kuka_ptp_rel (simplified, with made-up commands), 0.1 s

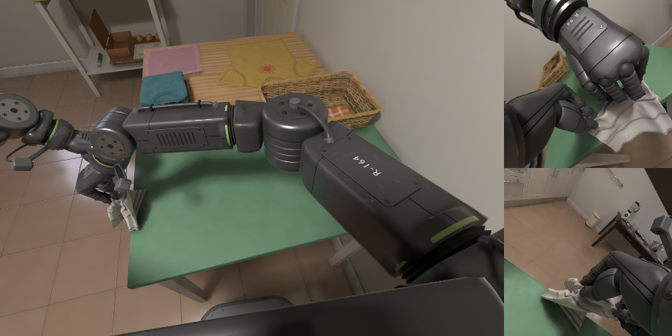R joints 80 -14 -94 68 91 -49 -16, 403 274 914, 0 0 -100, -8 100 0, 0, tips 10 31 105, 18 41 105, 3 43 106, -10 38 102, -23 40 92. L joints 83 66 -96 92 122 -61 -70, 490 283 914, 0 0 -100, -11 99 0, 0, tips 12 -30 106, 19 -42 105, 2 -41 106, -11 -38 102, -23 -40 92. Torso joints 714. Base. Head -8 55. Camera 126 -7 1373, 57 -8 -82, -14 -99 0

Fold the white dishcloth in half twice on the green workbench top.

R: PTP_REL {A1 -1.30, A2 -0.69, A3 0.46, A4 -1.32, A5 -0.94, A6 -0.21, A7 -0.76}
L: PTP_REL {A1 -0.75, A2 -0.02, A3 -0.06, A4 -0.76, A5 0.27, A6 0.24, A7 -1.15}
